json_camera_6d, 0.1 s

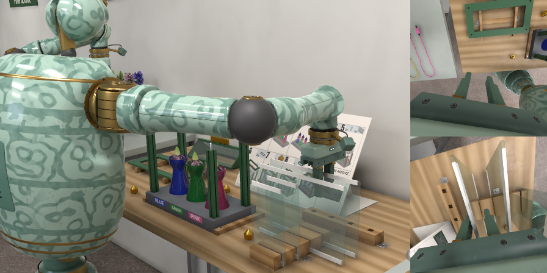R 284 129 1272, 5 97 24, -77 19 -60, 26. L -357 -158 1861, 5 97 24, 36 21 -91, 34. Base. Camera 600, -5 -97 -24
{"right": {"position": [0.284, 0.129, 1.272], "rotation": [0.631, 0.152, -0.761, -0.774, 0.190, -0.604], "gripper": 0.026}, "left": {"position": [-0.357, -0.158, 1.861], "rotation": [0.933, -0.132, 0.334, 0.356, 0.210, -0.911], "gripper": 0.034}, "base": [0.000, 0.000, 0.000]}

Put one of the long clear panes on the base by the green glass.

{"right": {"position": [0.285, 0.136, 1.274], "rotation": [0.631, 0.153, -0.761, -0.774, 0.191, -0.604], "gripper": 0.026}, "left": {"position": [-0.357, -0.158, 1.861], "rotation": [0.933, -0.132, 0.334, 0.356, 0.210, -0.911], "gripper": 0.034}, "base": [0.000, 0.000, 0.000]}
